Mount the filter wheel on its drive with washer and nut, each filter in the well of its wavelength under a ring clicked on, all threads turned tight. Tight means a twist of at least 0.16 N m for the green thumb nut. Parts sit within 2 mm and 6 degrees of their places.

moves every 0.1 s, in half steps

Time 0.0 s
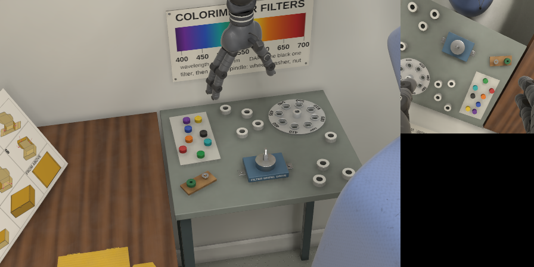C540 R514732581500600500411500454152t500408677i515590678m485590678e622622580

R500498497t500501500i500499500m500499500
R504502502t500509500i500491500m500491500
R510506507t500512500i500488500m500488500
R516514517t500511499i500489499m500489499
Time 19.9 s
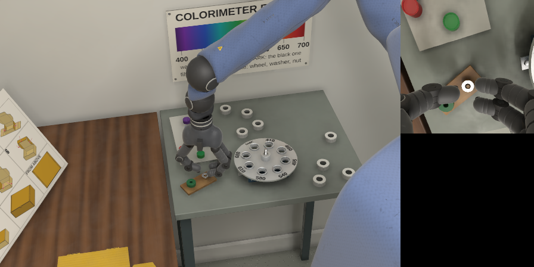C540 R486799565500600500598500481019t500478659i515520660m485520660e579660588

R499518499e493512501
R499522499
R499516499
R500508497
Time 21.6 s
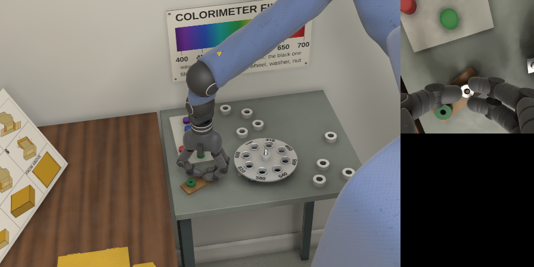C540 R486804565500600500598500481007t500482659i515511661m485511661e578662588

R499494499
R500482497
R510470499
R530466502
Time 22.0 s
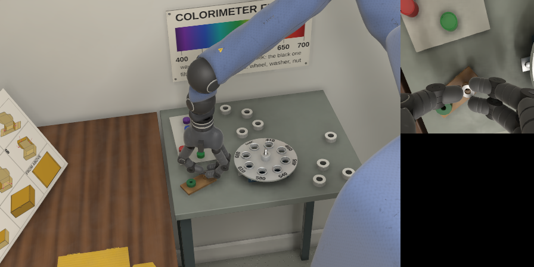C540 R487800565500600500598500481006t500483660i515511661m485512661e579660588

R558462509
R586456513e584464520
R603450516e604456520
R611448516e611460519
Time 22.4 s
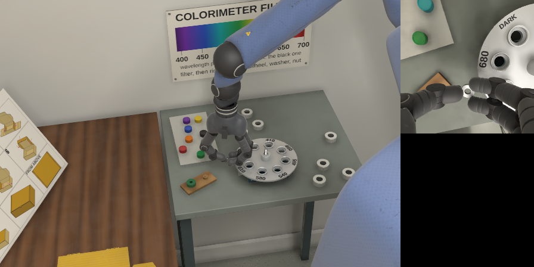C540 R505791569499600501598501481006t500483660i515511661m485512661e596652592

R614454516e614468516
R608466516e609476513
R593480514e592486510
R566494509e562496508
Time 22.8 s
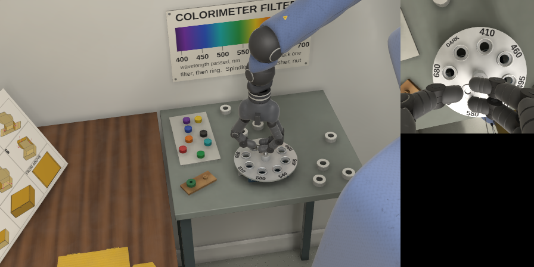C540 R526785572499600501598501481006t500483660i515511661m485512661e618646595

R539502504
hold
hold
R497498497
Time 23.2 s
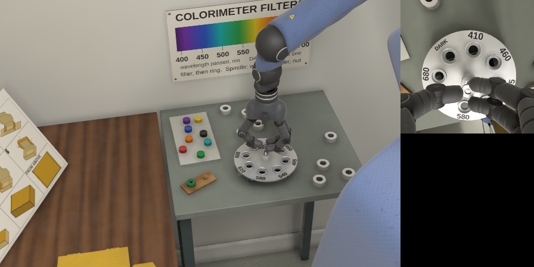C540 R530786573500600500598500481006t500483660i515511661m485512661e623646595

hold
hold
R500500497
R500502497
R499504496
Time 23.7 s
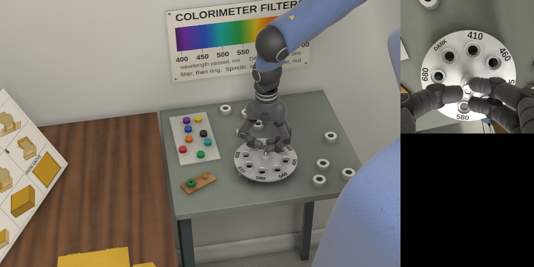C540 R530786573500600500598500481006t500483660i515511661m485512661e623646595

R499506496
R500508497
R500498497
hold
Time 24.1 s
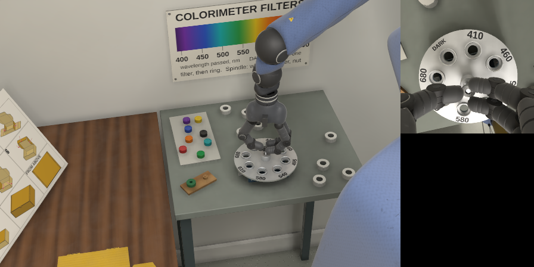C540 R530787573500600500598500481005t500483660i515510660m485512661e622647596

hold
hold
hold
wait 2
R499496499
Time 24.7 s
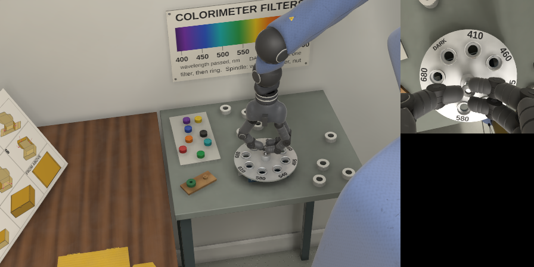C540 R530787573500600500598500481005t500483660i515510660m485512661e622647596

R499494499
hold
R500498497
R500502497
